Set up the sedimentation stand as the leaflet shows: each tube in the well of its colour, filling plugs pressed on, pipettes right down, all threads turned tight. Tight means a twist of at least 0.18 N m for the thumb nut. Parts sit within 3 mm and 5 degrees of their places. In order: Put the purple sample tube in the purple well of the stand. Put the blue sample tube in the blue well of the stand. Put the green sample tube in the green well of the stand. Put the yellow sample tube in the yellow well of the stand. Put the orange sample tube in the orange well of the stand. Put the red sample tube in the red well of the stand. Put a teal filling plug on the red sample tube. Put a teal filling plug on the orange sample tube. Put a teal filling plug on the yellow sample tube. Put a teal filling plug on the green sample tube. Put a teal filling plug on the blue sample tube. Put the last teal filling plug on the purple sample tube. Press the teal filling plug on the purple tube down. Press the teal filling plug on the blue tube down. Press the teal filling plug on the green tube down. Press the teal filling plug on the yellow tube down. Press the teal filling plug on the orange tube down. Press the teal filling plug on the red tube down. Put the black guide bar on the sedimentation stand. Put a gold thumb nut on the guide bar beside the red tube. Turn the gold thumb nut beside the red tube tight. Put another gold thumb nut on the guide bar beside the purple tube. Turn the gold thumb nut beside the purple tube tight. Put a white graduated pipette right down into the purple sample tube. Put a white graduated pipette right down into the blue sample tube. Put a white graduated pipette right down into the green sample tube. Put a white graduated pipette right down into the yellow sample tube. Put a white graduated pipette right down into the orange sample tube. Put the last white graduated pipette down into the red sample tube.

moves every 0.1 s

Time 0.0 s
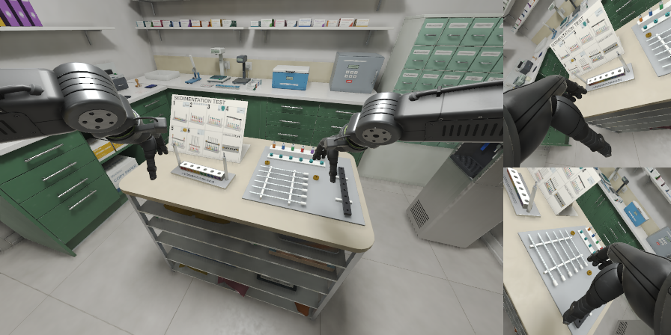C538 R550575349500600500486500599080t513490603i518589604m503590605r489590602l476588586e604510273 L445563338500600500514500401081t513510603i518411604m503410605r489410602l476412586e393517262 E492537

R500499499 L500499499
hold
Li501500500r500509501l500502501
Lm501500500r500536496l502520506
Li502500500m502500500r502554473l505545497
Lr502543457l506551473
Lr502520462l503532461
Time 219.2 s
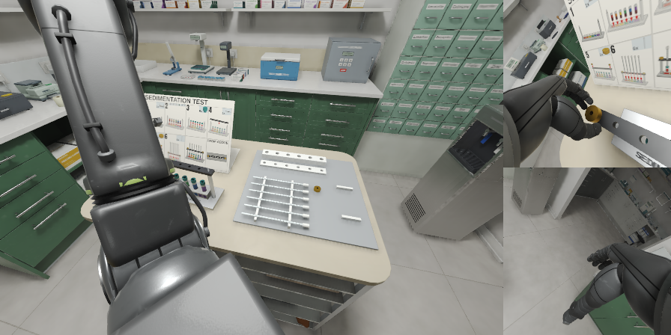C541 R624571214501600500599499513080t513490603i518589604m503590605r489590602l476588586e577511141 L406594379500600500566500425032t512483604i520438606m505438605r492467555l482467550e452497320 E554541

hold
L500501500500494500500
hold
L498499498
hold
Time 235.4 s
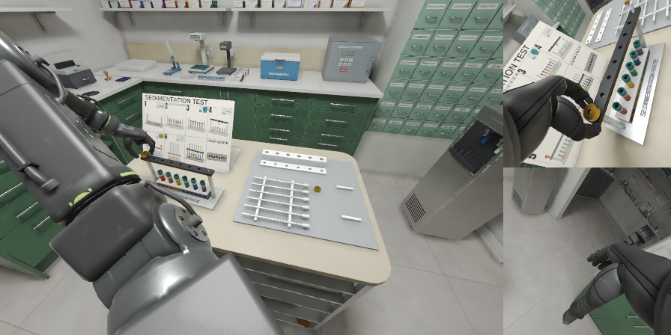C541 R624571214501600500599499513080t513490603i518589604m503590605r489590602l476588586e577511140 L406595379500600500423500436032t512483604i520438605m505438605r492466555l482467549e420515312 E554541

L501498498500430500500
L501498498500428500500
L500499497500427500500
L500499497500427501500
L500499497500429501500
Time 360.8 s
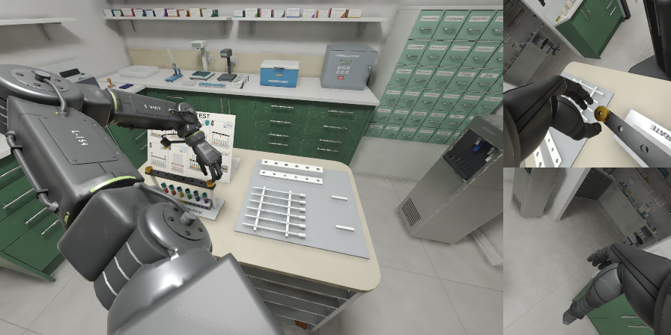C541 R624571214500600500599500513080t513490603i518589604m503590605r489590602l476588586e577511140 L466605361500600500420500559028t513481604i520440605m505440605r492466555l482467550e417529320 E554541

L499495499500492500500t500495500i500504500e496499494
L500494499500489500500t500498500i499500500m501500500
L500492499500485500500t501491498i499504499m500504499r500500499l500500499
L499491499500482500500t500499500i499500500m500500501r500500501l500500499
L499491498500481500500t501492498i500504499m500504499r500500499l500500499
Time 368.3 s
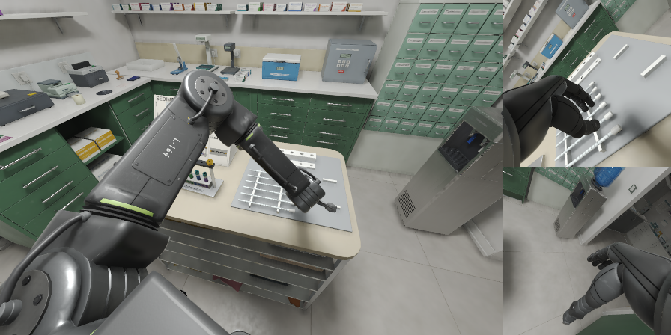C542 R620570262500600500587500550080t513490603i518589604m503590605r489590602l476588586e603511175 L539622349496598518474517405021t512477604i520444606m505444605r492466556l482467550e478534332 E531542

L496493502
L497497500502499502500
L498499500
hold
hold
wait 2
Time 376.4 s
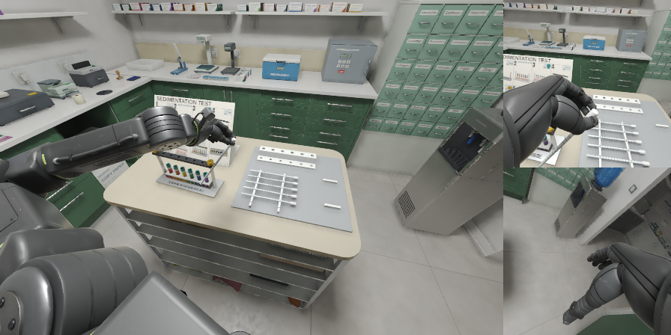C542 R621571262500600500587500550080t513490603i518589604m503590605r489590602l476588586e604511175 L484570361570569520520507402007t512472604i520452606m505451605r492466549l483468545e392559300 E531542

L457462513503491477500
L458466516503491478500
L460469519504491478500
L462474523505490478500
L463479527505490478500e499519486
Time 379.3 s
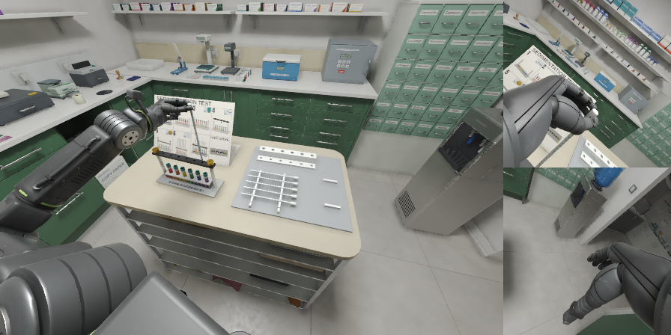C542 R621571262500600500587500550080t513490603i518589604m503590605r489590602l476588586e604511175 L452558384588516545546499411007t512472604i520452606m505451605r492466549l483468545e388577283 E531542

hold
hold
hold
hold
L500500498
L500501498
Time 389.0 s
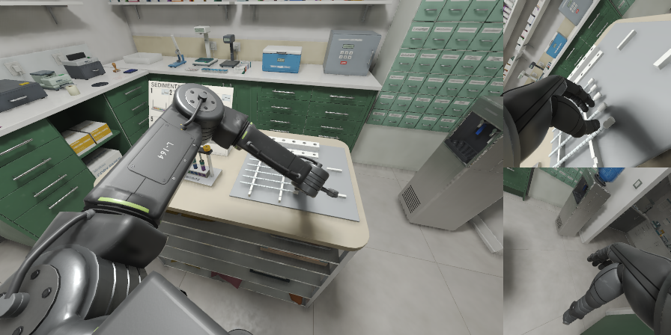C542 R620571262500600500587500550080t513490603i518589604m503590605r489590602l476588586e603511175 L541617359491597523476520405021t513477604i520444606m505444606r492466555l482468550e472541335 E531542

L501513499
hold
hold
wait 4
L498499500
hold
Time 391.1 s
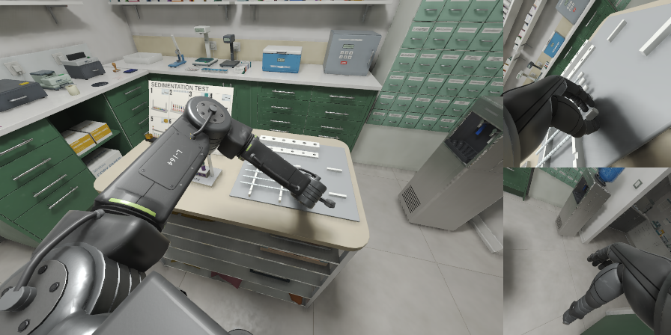C542 R620570262500600500587500550080t513490603i518589604m503590605r489590602l476588586e603511175 L541626358491597523476520405021t513477604i520444606m505444606r492466555l482468550e475548335 E531542

hold
hold
hold
Lt500495500i500507499m500506499
hold
Li500506500m500505500
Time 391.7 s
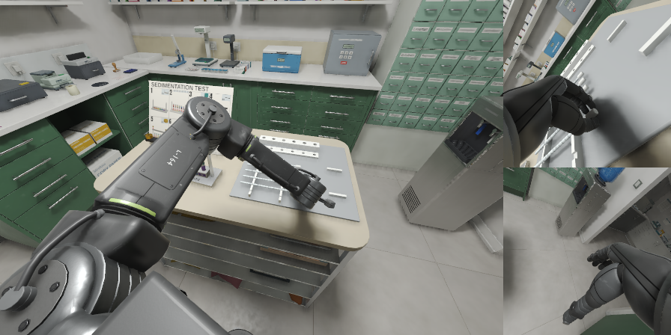C542 R620570262500600500587500550080t513490603i518589604m503590605r489590602l476588586e603511175 L541626358491597523476520405011t513473604i520450605m505449605r492466555l482468550e475548335 E531542

Lt500496500i500504500m500504500
Lt500496500m500504500
Lt500497499m500501499
Lt501492497i499503498m500502498r500500498l500500498
Lt501490496i499504498l501500498
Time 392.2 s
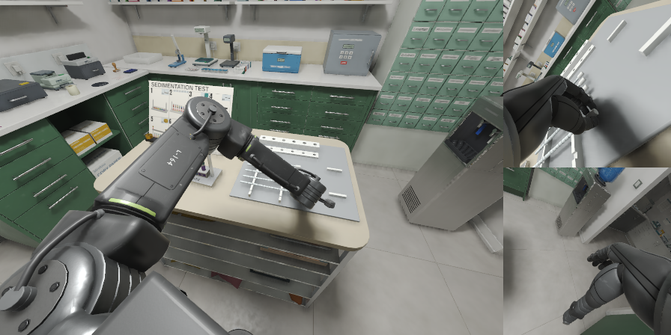C542 R620570262500600500587500550080t513490603i518589604m503590605r489590602l476588586e603511175 L541626358491597523476520405008t513472604i520451605m505451604r492466554l482467549e475548335 E531542

Lt501490497i499505498m500504499r500500497
Li499506499l501500498
Lr500500498
Li499506498r499500498l500500498
hold
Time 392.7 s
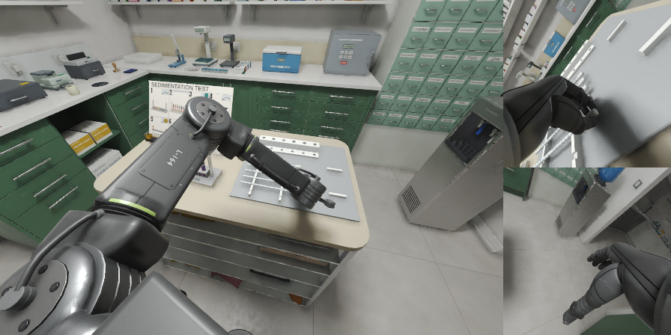C542 R620570262500600500587500550080t513490603i518589604m503590605r489590602l476588586e603511175 L541626358491597523476520405007t513472604i520452606m505451605r492466551l483467546e475548335 E531542

Lr500500498l500500498
hold
Lr500499498l501501500
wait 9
L499492500
L498484500e498487499
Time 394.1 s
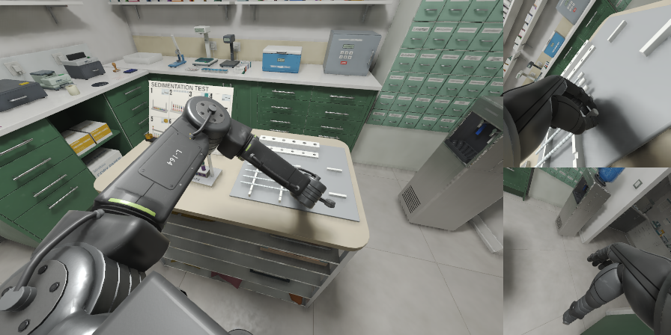C542 R620570262500600500587500550080t513490603i518589604m503590605r489590602l476588586e603511175 L541625358491597523476520405007t513472604i520452605m505451605r492465549l483468546e475548335 E531542

L497472500
L494462500499500498500
L486451501498499495500
L476444503496497491500e454471500
L464442505495496486500e437473498
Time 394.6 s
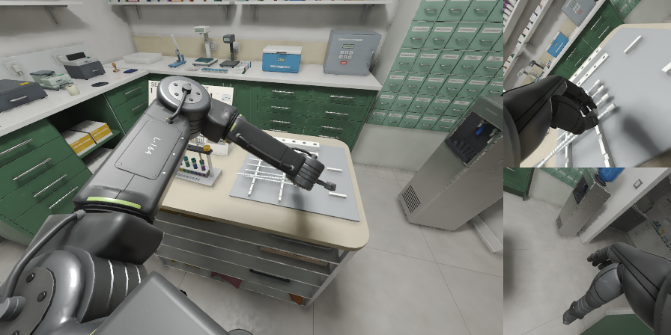C542 R620570262500600500587500550080t513490603i518589604m503590605r489590602l476588586e603511175 L536608359497598520479519404007t513472604i520452605m505451605r492465549l483468546e466538335 E531542

L455443506494494483500e425479494
L449445507494494480500e417489489
L447447507494493479500e415496483
L447447506494493478500e416501476
L446448506495492478500
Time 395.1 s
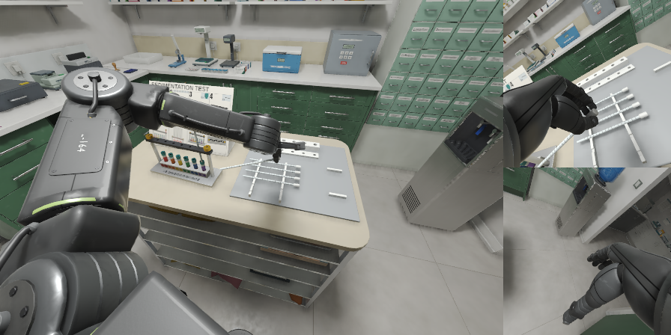C542 R620571262500600500587500550080t513490603i518589604m503590605r489590602l476588586e604511175 L518587361523596513492516402007t513472604i520452605m505451605r492465549l483468546e435533330 E531542

L447448506496492478500
L447448506496492478500
L446449506497492478500
L446449506498492477500
L446449506499492477500
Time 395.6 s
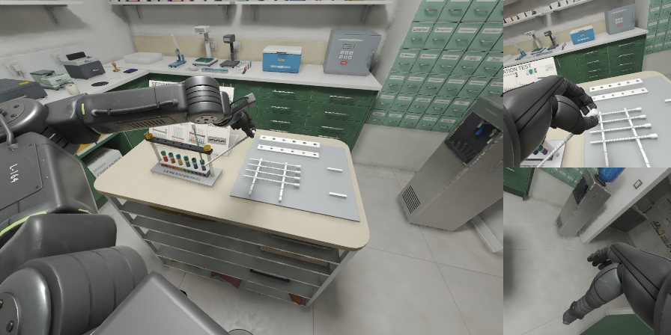C542 R620570262500600500587500550080t513490603i518589604m503590605r489590602l476588586e604511175 L498566364550586513507511401007t513472604i520452605m505451605r492465549l483468546e407541316 E531542

L446450506499491477500
L447451505500491477500
L447454505501491477500
L447457505502491477500
L447461505502491477500
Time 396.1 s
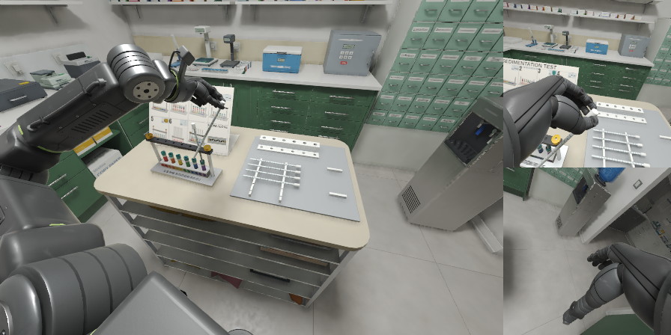C542 R621570262500600500587500550080t513490603i518589604m503590605r489590602l476588586e604511175 L478546367572566521522507403007t513472604i520452605m505451605r492465549l483468546e394554303 E531542

L448467505503491478500e487532474
L449473507504490478500e490534476
L450481512504490478500
L451487519505490478500
L452492529505490479500
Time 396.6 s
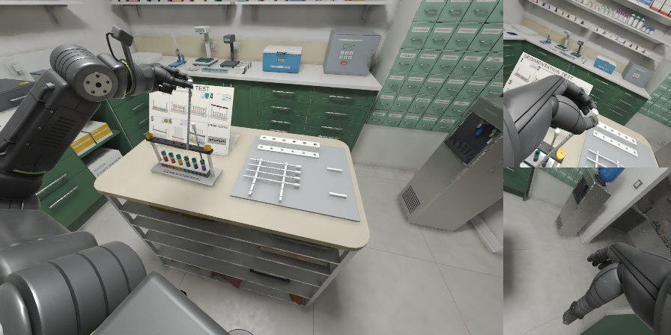C542 R621570262500600500587500550080t513490603i518589604m503590605r489590602l476588586e604511175 L458537373585540534536503407007t513472604i520452605m505451605r492465549l483468546e390567293 E531542

L455497536506490480500e500517491
L461501537505491483500
L468505533505493486500
L478509523504495490500
L487511514503496494500
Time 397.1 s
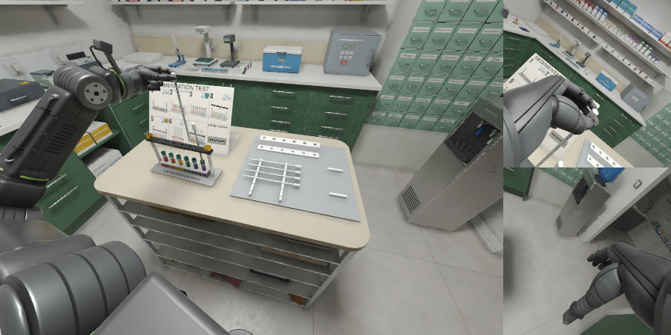C542 R621570262500600500587500550080t513490603i518589604m503590605r489590602l476588586e604511175 L445537386588520544545500411007t513472604i520452605m505451605r492465549l483468546e390572290 E531542

L494509506
hold
hold
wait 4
L500498498
L501498497
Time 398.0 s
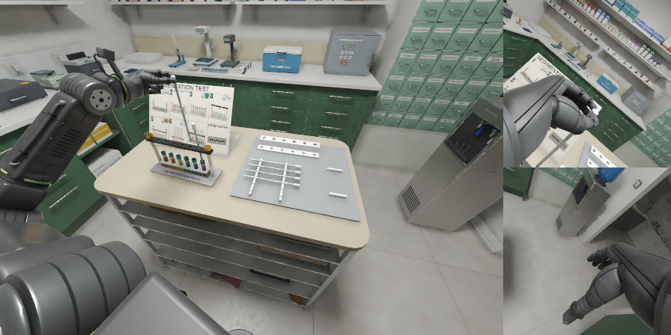C542 R621570262500600500587500550080t513490603i518589604m503590605r489590602l476588586e604511175 L444539387587518546547500412007t513472604i520452605m505451605r492465549l483468546e389573289 E531542

hold
hold
hold
L499501499499500500500
L498504499497500499500
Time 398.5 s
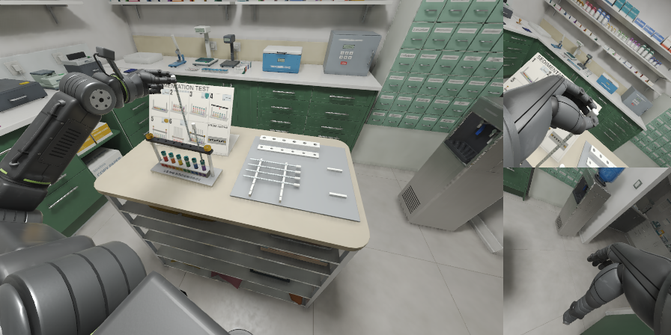C542 R621570262500600500587500550080t513490603i518589604m503590605r489590602l476588586e604511175 L444539387587518546547500412007t513472604i520452605m505451605r492465549l483468546e389573289 E531542

L497506499496500499500
L497508498496500499500
L498507498
L499506498
hold
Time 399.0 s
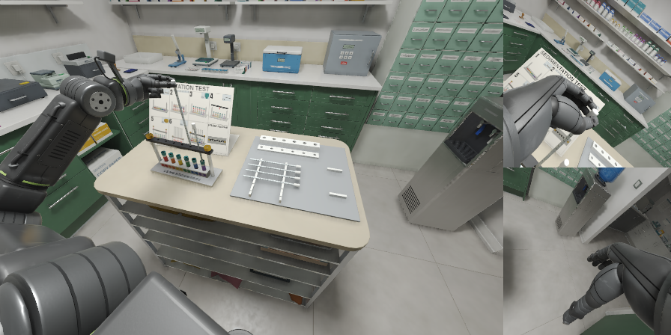C542 R621570262500600500587500550080t513490603i518589604m503590605r489590602l476588586e604511175 L443542387587519545547496412007t513472604i520452605m505451605r492465549l483468546e389573288 E531542

hold
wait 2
L499500499
L499501499
L499503499
L499504499
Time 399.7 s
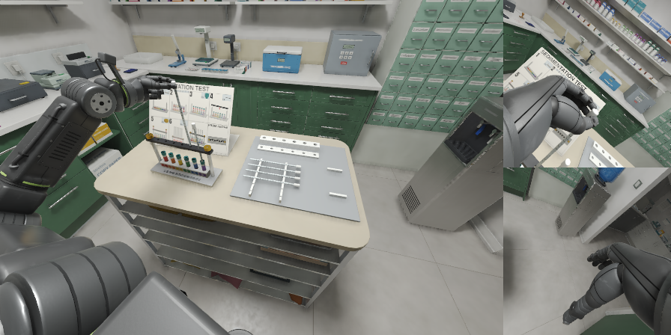C542 R621570262500600500587500550080t513490603i518589604m503590605r489590602l476588586e604511175 L443543387587519545547496412007t513472604i520452605m505451605r492465549l483468546e389573288 E531542

L500506498
L500508498
L500513498e501508496
L500517499
L500521499
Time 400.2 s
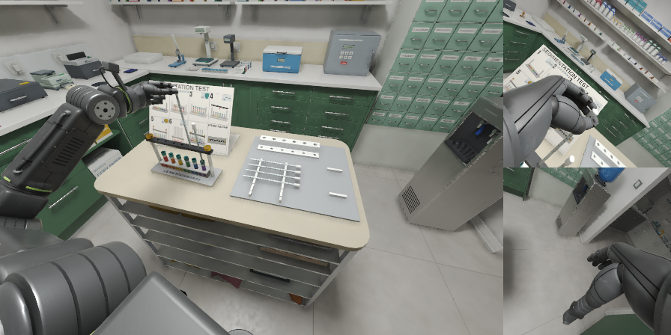C542 R621570262500600500587500550080t513490603i518589604m503590605r489590602l476588586e604511175 L443547387587519545547496412007t513472604i520452605m505451605r492465549l483468546e389576287 E531542

L500524499
L500524498
L500522498
L499520498
L499518498e501508494
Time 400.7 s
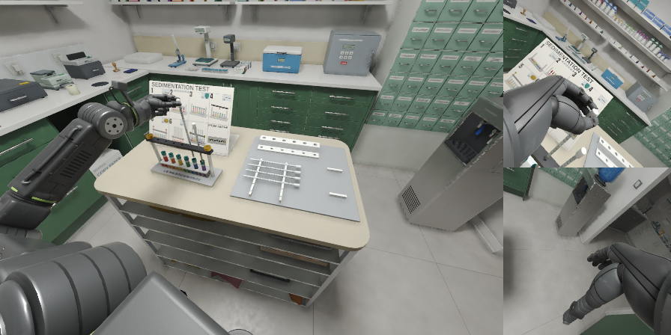C542 R621570262500600500587500550080t513490603i518589604m503590605r489590602l476588586e604511175 L443557387587519545547496412007t513472604i520452605m505451605r492465549l483468546e389578283 E531542

L500521499e501509494
L500524499e502509495
L500529499e501509492
L500530498e501509491
L500529498e501508492
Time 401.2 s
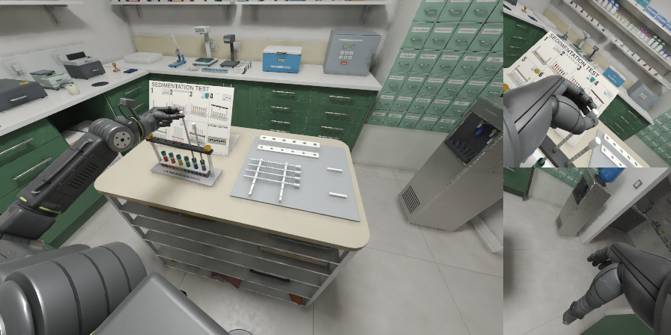C542 R621570262500600500587500550080t513490603i518589604m503590605r489590602l476588586e604511175 L443567387587519545547496412007t513472604i520452605m505451605r492465549l483468546e389582281 E531542

L500525498e501507494
L500519499e501505496
L500512499
L500507499
hold
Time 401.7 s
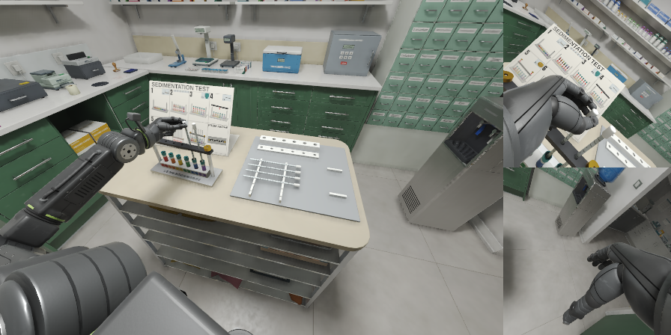C542 R621570262500600500587500550080t513490603i518589604m503590605r489590602l476588586e604511175 L443575387587519545547496412007t513472604i520452605m505451605r492465549l483468546e390584279 E531542

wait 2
Lt500495499i499503499m500502499
Lt499500500i499500500m500501500
Lt500501500i500499500m500499500
Lt500501500i500498500m500498500
Lt500502500i500498500m500497500
Lt500503500i500497500m500497500
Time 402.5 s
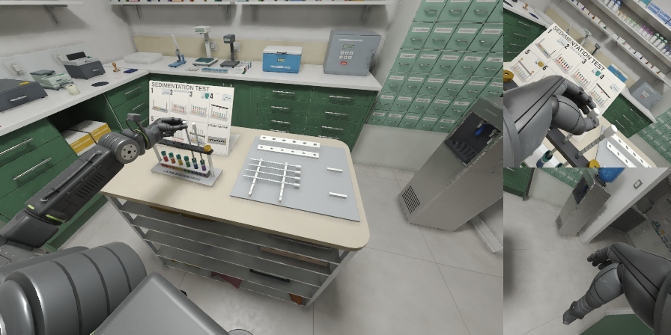C542 R621570262500600500587500550080t513490603i518589604m503590605r489590602l476588586e604511175 L443575387587519545547496412013t513474605i520450605m506449605r492465549l483468546e390584279 E531542

Lt500504500i500494500m500495500r500500502l500500501
Ll500500502
Lr500501505
hold
L497497497r500500504l500500501
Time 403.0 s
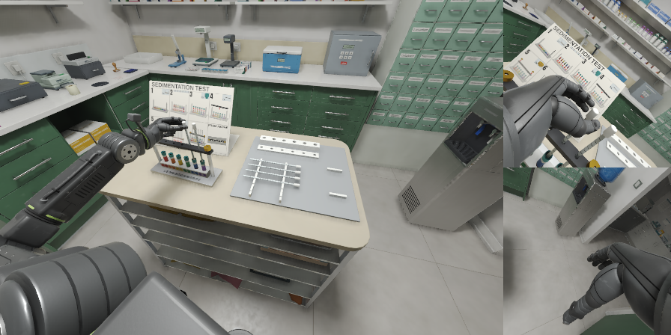C542 R621570262500600500587500550080t513490603i518589604m503590605r489590602l476588586e604511175 L443575387587519545547496412021t513478604i520444605m506444605r492467554l483468548e390584279 E531542

L492493495r500500502
L488486492
L485476491l500499501
L497471490499502503500
L519470490498505508500e497485511
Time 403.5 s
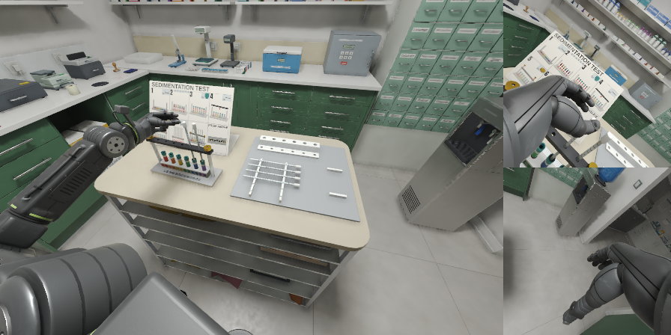C542 R621570262500600500587500550080t513490603i518589604m503590605r489590602l476588586e604511175 L440568385587521544546496411021t513478605i520444605m506444605r492466555l482468549e389582277 E531542

L542476490496508514500l500500501e499479523
L558485490495509518500l500500501e501474531
L564493490495510521500e502468535
L564500490495511522500e505465538
L560504490496511522500
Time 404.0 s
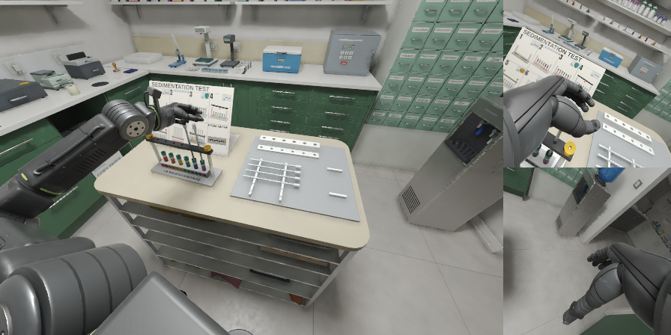C542 R621571262500600500587500550080t513490603i518589604m503590605r489590602l476588586e604511175 L462564381584546531535500406021t513478605i520444605m506444605r492466555l482468550e389571288 E531542

L556508490497511522500
L554513491497510522500
L553518491498510523500
L553521491498510523500
L552525491499510523500
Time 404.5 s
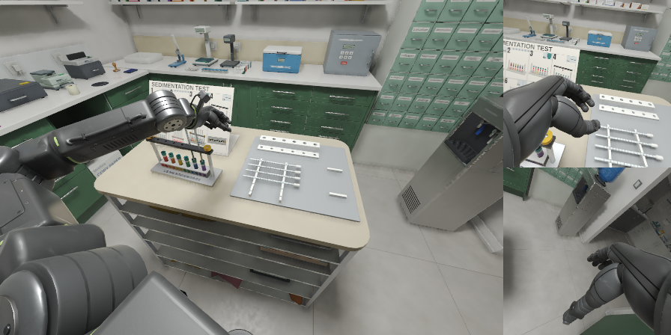C542 R621570262501600500587499550080t513490603i518589604m503590605r489590602l476588586e604511175 L484572377569570518520505402021t513478605i520444605m506444605r492466555l482468550e395556303 E531542

L552527491500510523500
L553529491501510523500
L554530491501510523500
L554532490502509523500
L554532490503509523500
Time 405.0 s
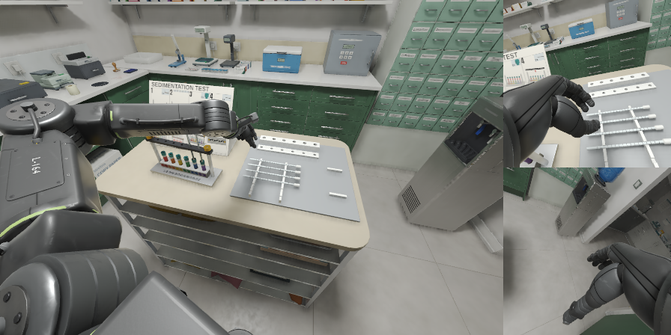C542 R620570262501600500587499550080t513490603i518589604m503590605r489590602l476588586e604511175 L504584374545589511505510401021t513478605i520444605m506444605r492466555l482468550e411542320 E531542

L554533490504509523500
L555533489504509523500e576481532
L555534489505508523500e580484527
L555534489506508523500e584489521
L555534489507508523500e587496515
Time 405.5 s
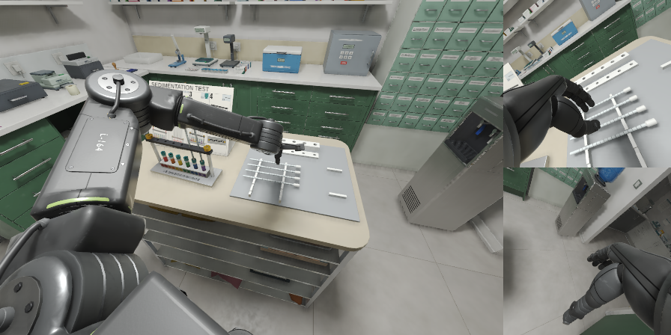C542 R620571262501600500587499550080t513490603i518589604m503590605r489590602l476588586e604511175 L525599370515598513489515402021t513478605i520444605m506444605r492466555l482468550e440535332 E531542

L554535489507508522500e585504509
L551537489508507520500e582511503
L542538491507506516500e570516499
L530538493505504511500
L517533495503502507500
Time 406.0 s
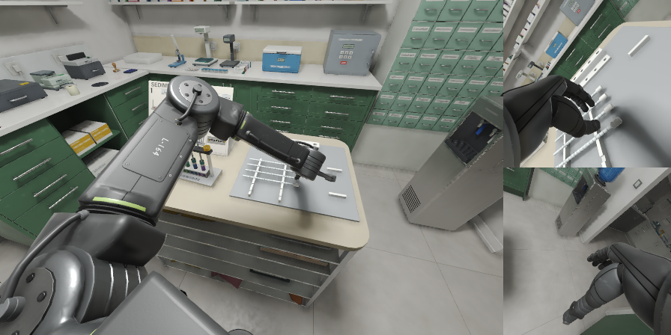C542 R620570262500600500587500550080t513490603i518589604m503590605r489590602l476588586e603511175 L542614367493597521477519405021t513478605i520444605m506444605r492466555l482468550e470538334 E531542

L507526498502501503500
L502517499
hold
L499504500
hold
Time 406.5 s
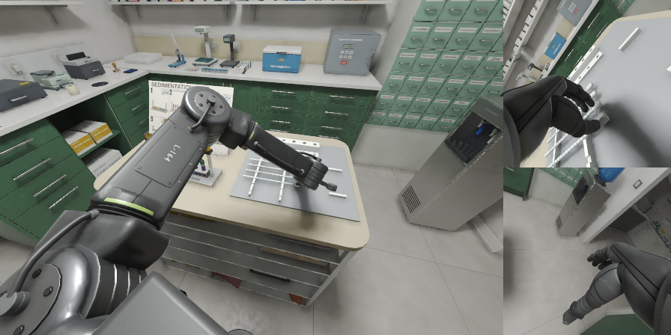C542 R620570262500600500587500550080t513490603i518589604m503590605r489590602l476588586e603511175 L543619367491597523476520405021t513478605i520444605m506444605r492466555l482468550e475543334 E531542

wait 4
L498499500
L497500500
hold
L498500500
hold
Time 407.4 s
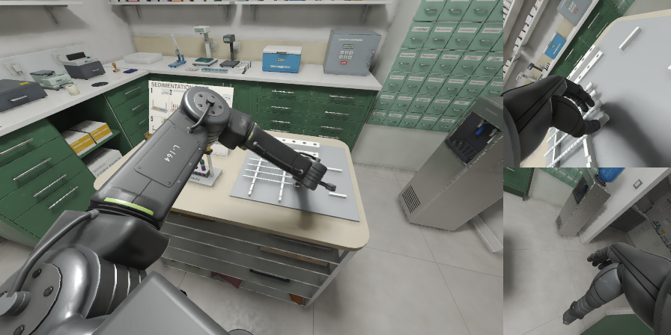C542 R620570262500600500587500550080t513490603i518589604m503590605r489590602l476588586e603511175 L543620367491597523476520405021t513478605i520444605m506444605r492466555l482468550e475543334 E531542

hold
L499503499
L499507498
L500512498
L500515498
L499514498
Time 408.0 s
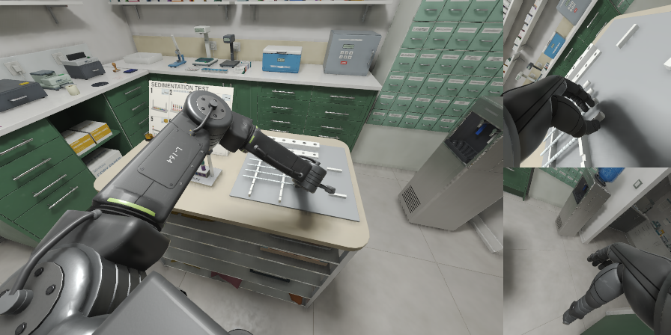C542 R620570262500600500587500550080t513490603i518589604m503590605r489590602l476588586e603511175 L543623367491597523476520405021t513478605i520444605m506444605r492466555l482468550e476545334 E531542

L499511499
hold
hold
hold
L499500499
hold
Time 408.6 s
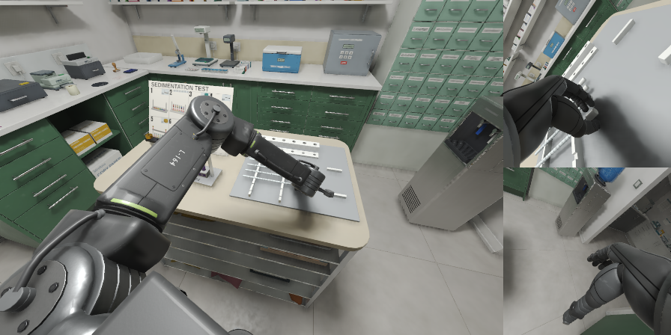C542 R620570262500600500587500550080t513490603i518589604m503590605r489590602l476588586e603511175 L543626367491597523476520405021t513478605i520444605m506444605r492466555l482468550e476547334 E531542

hold
Lt500495500i500505500m500505500
hold
Lt500495500i500506500m500505500
Lt500495500i500506500m500505500
Lt500495500i500504500
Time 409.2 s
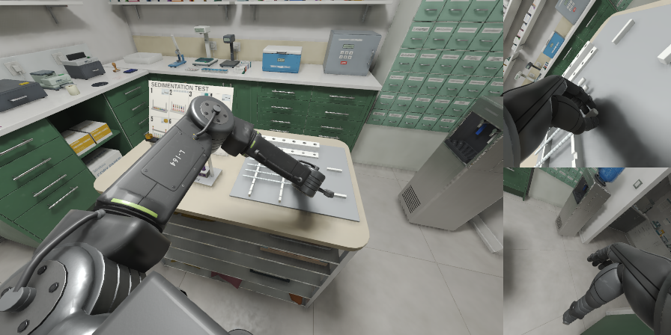C542 R620570262500600500587500550080t513490603i518589604m503590605r489590602l476588586e603511175 L543626367491597523476520405010t513473605i520450606m506450606r492466555l482468550e477547334 E531542

Lt500497499i499501499m500501499
Lt501492497i499503498m499502498r500499498l500499498
Lt501491496m499503497r500500497l501500498
Lt501490497i499505499m500505498l501499498
Lr500500498l501499498
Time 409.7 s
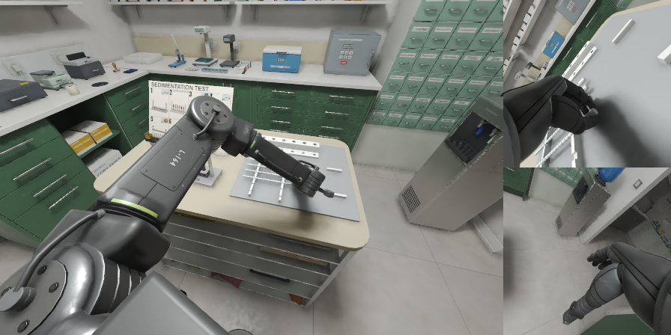C542 R620570262500600500587500550080t513490603i518589604m503590605r489590602l476588586e603511175 L543626367491597523476520405008t513471604i520451605m505450605r492466553l482467548e477547334 E531542

Lm500505499r500500498l500500498
Li499505498r500500498l500500498
hold
Lr500500498l500500498
hold
Lr500500498l501501500
hold
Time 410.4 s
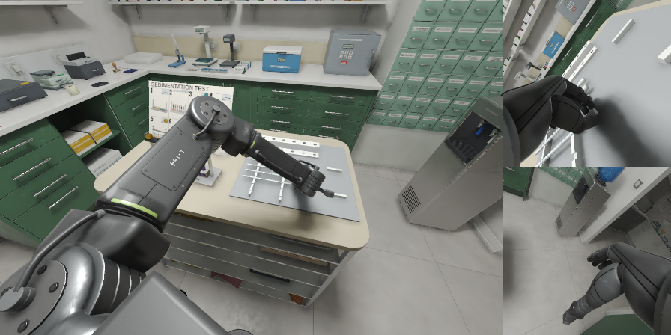C542 R620570262500600500587500550080t513490603i518589604m503590605r489590602l476588586e603511175 L543626367491597523476520405008t513471604i520451605m505451605r492466549l483468545e477547334 E531542

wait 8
L499492500e501493499
L498483500
L497470499500500499500
L493460499499499498500
L484450499498498495500e469470500
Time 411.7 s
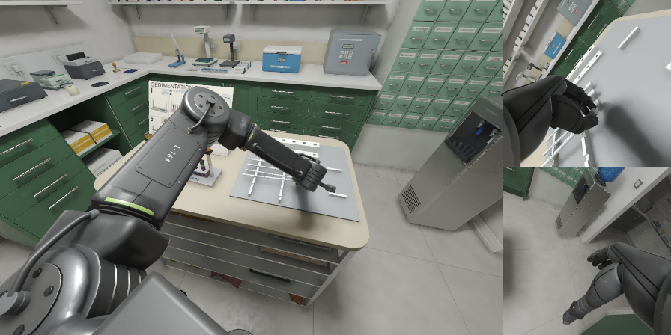C542 R620571262500600500587500550080t513490603i518589604m503590605r489590602l476588586e603511175 L543619367492597523476520405008t513471604i520451605m505451605r492466549l483468545e474542334 E531542

L472443499496497491500e452468500
L460441498495496486500e436470498
L451442497494495483500e423476494
L446444497494494480500e416483488
L444445497494493480500e414493483
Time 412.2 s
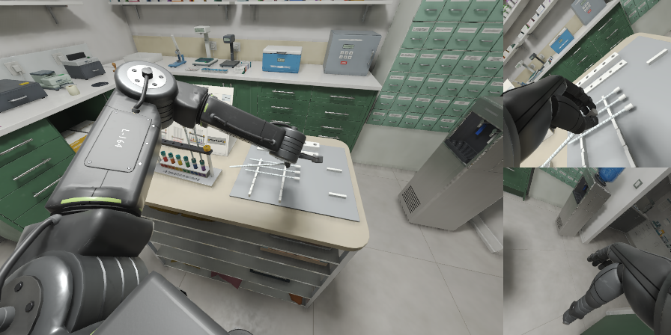C542 R620571262500600500587500550080t513490603i518589604m503590605r489590602l476588586e604511175 L529596366509598517485518403008t513471604i520451605m505451605r492466549l483468545e449531333 E531542

L443446497494493479500e414501477
L443447496495493479500
L443447496495493479500
L443447496496493479500
L443447496497493478500
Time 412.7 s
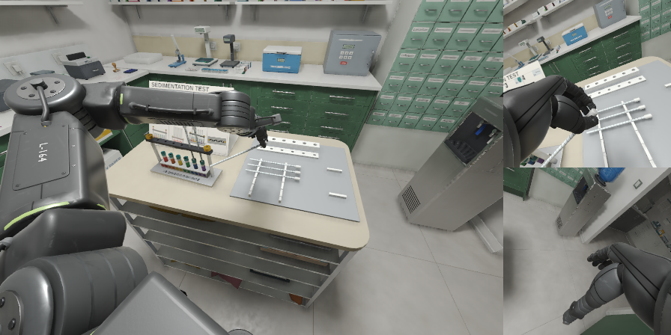C542 R620571262500600500587500550080t513490603i518589604m503590605r489590602l476588586e604511175 L508575365535593512499514401008t513471604i520451605m505451605r492466549l483468545e417535322 E531542

L443447496498492478500
L443448496498492478500
L443448496499492478500
L442450497500491478500
L441451499500491477500
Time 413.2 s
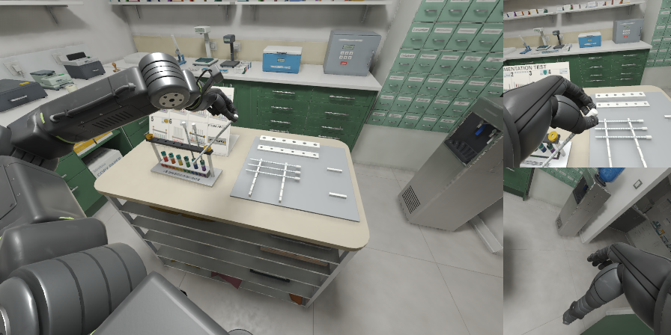C542 R621571262500600500587500550080t513490603i518589604m503590605r489590602l476588586e604511175 L486554364560578516513510401008t513471604i520451605m505451605r492466549l483468545e397550307 E531542

L441456502501491477500e481542471
L441461506502491476500e486540474
L442469513503490476500e490538477
L442478520503490476500e494535480
L442485528504490476500
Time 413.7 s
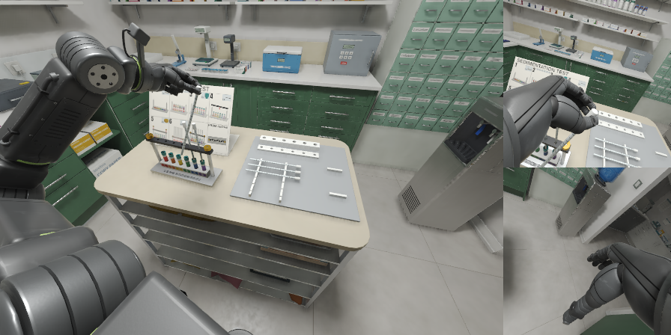C542 R621570262500600500587500550080t513490603i518589604m503590605r489590602l476588586e604511175 L464538368579555526528505404008t513471604i520451605m505451605r492466549l483468545e391565296 E531542

L442492534505489477500
L443497539506489478500
L446500540506490480500e500517491
L453503537506491483500e501514494
L461506531505492485500e502511497
